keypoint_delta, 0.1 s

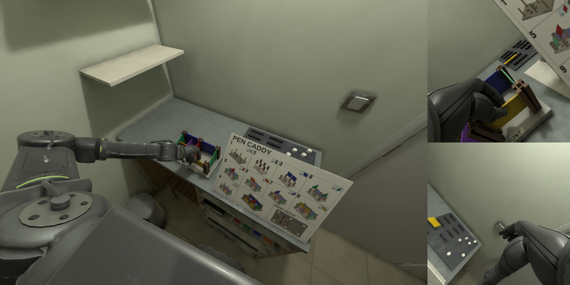R 428 111 253, 0 100 0, 39 0 92, 81, tips 13 -10 103, 18 89 104, 3 90 105, -11 90 102, -24 88 86. L -85 585 398, 15 99 2, -57 10 -81, 0, tips 14 -34 105, 21 -46 106, 7 -45 106, -8 -36 47, -18 -35 43. Base. Head 23 49. Camera 679, 0 75 66, 100 0 0

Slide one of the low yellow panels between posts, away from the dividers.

R500500500499500501499500501 L513515492474501518474501518t501485494i498507497m498509495r500500500l500500500 B500500500
